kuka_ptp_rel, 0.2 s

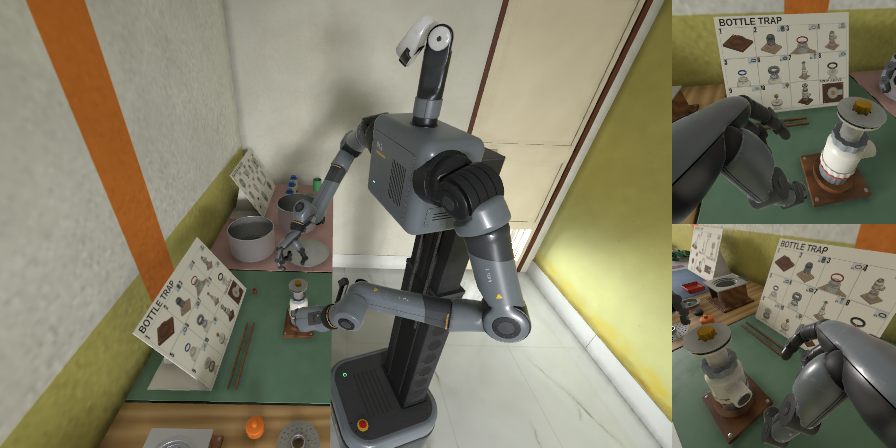R joints -12 68 -46 104 -37 8 123, 364 -199 179, -10 57 -81, 99 17 -1, 39, tips 17 8 116, 27 84 117, 6 43 75, -13 40 66. L joints -20 31 -39 117 20 -35 38, 364 47 177, -11 -56 -82, -99 17 2, 36, tips 17 -10 123, 27 -82 125, 6 -44 75, -13 -40 67. Torso joints 878. Base. Camera 501 663 930, -28 -79 -54, -95 30 4

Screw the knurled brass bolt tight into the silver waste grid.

END
